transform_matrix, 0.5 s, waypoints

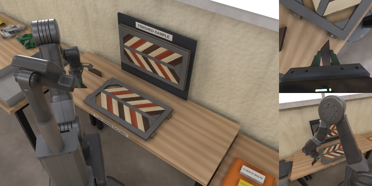R 497 -54 80, 0 0 -100, -96 27 0, 30. Base. Camera -690 -170 1124, 70 -15 -70, -21 -98 -1
matrix: -0.267 -0.964 0.003 0.497 -0.964 0.267 -0.001 -0.054 0.000 -0.003 -1.000 0.080; gripper: 0.030
base: 0.000 0.000 0.000

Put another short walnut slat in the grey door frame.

matrix: 0.333 -0.943 0.001 0.471 -0.943 -0.333 0.003 -0.088 -0.003 -0.002 -1.000 0.080; gripper: 0.020
